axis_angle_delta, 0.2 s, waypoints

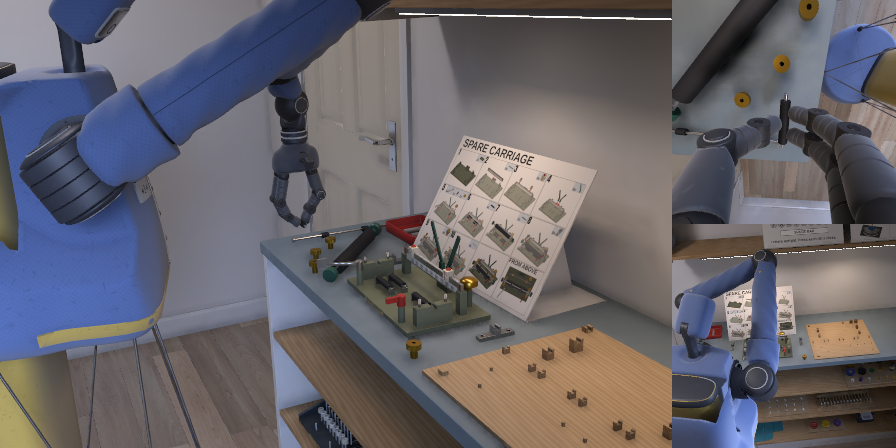R 474 223 92, 1 1 -100, -97 -25 -1, 6, tips 0 -14 177, 15 14 178, -15 14 178. Base. Camera 323 -1454 597, 13 94 -30, 99 -15 -5

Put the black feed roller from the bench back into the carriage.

position: 1.2 -3.1 1.7; rotation: 0.02 -0.95 -0.31 1.6; gripper: 0.0; thumb: 0.0 0.4 -0.2; index: 0.0 -0.2 -0.1; middle: 0.0 -0.2 -0.1
base: 0.0 0.0 0.0
